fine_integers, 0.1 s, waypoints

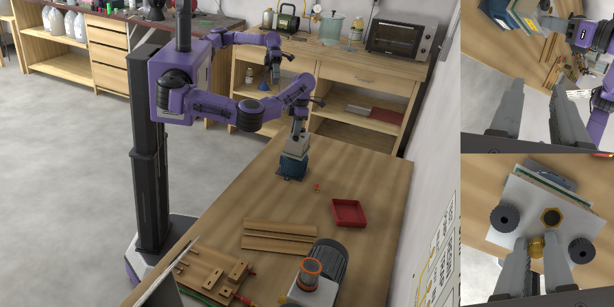R 528 -7 194, 1 -1 -100, 31 -95 1, 18. L 416 201 331, 19 -80 -57, 15 -55 82, 30. Base. Camera 451 -1417 934, -11 84 -53, 98 17 6
52773,-687,19450,30932,4990,60,1810,41562,20063,33099,21682,2731,1241,3015,0,0,0

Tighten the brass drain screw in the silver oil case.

52709,-608,19482,30479,-7540,125,1103,41500,20011,33105,21744,2681,1141,3015,-1,1,8
